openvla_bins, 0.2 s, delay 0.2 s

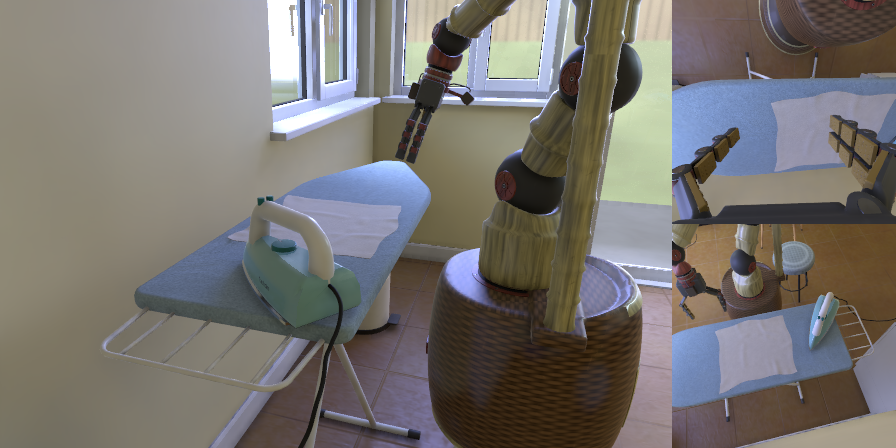R 171 -157 1191, -29 90 32, -27 24 -93, 132. Camera 1254, 0 -94 -33

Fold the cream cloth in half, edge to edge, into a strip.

126 136 133 128 128 128 178
